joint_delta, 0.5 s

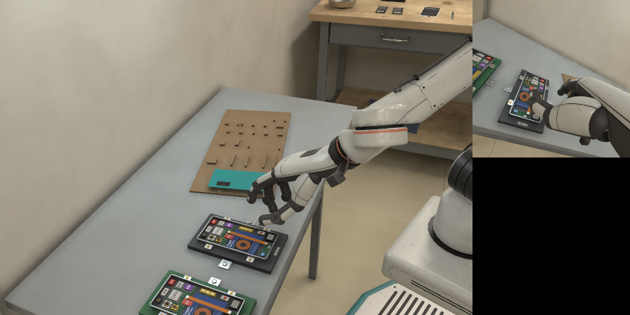R joints -68 -16 127 -57 63 69, 317 369 66, 0 9 -100, 100 6 0, 34, tips 90 98 141, 29 175 160, 5 132 179, -20 93 163, -33 66 126. Torso joints 345. Base. Camera -74 927 706, 58 -58 -57, -74 -67 -5

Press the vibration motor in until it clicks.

R500500500500501499489t491524479i497472514m501521493r497564501l476589508 B500500500
